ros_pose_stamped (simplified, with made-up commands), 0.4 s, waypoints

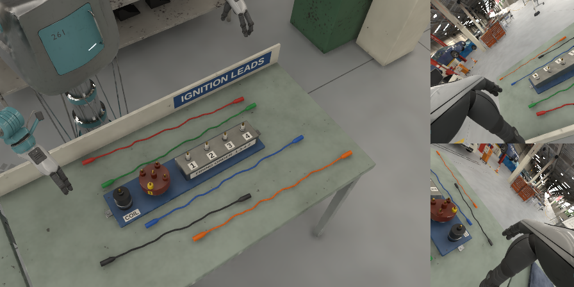R 422 -331 290, 0 0 -100, 100 0 0, 96, tips 15 -12 123, 21 106 124, 4 106 125. L 417 481 362, 0 0 -100, -100 0 0, 96, tips 15 12 123, 21 -106 124, 4 -106 125. Base. Camera 1157 -438 1390, -36 40 -84, 73 68 2
right_pose: {position: {x: 0.4224, y: -0.3314, z: 0.2901}, orientation: {x: 0.707, y: 0.707, z: 0.000, w: 0.000}}
right_gripper: {position: 0.0960}
right_thumb: {thumb_x: 0.0150, thumb_y: -0.0120, thumb_z: 0.1231}
right_index: {index_x: 0.0212, index_y: 0.1056, index_z: 0.1243}
right_middle: {middle_x: 0.0040, middle_y: 0.1063, middle_z: 0.1253}
left_pose: {position: {x: 0.4166, y: 0.4814, z: 0.3624}, orientation: {x: 0.707, y: -0.707, z: 0.000, w: 0.001}}
left_gripper: {position: 0.0960}
left_thumb: {thumb_x: 0.0151, thumb_y: 0.0120, thumb_z: 0.1231}
left_index: {index_x: 0.0212, index_y: -0.1056, index_z: 0.1243}
left_middle: {middle_x: 0.0041, middle_y: -0.1061, middle_z: 0.1253}
base: {forward: 0.0000, left: 0.0000, turn_left: 0.000}

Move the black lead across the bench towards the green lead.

right_pose: {position: {x: 0.4223, y: -0.3313, z: 0.2901}, orientation: {x: 0.707, y: 0.707, z: 0.000, w: 0.000}}
left_pose: {position: {x: 0.4164, y: 0.4816, z: 0.3625}, orientation: {x: 0.707, y: -0.707, z: 0.000, w: 0.000}}
base: {forward: 0.0449, left: -0.0247, turn_left: -0.190}
